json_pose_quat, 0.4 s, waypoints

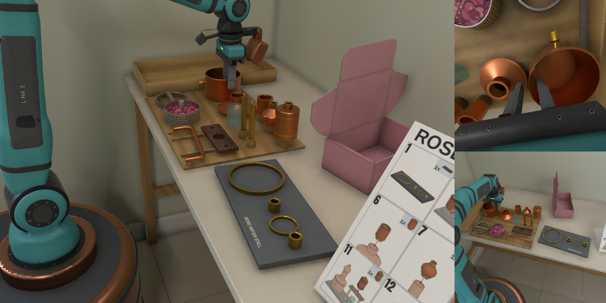R 618 186 72, 0 0 -100, -13 99 0, 26. Camera 324 -1004 531, 21 84 -49, 97 -23 2
{"arm": {"position": [0.618, 0.186, 0.072], "rotation": [0.000, 0.065, -0.998, -0.001], "gripper": 0.026}}

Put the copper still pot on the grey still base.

{"arm": {"position": [0.618, 0.186, 0.070], "gripper": 0.004}}
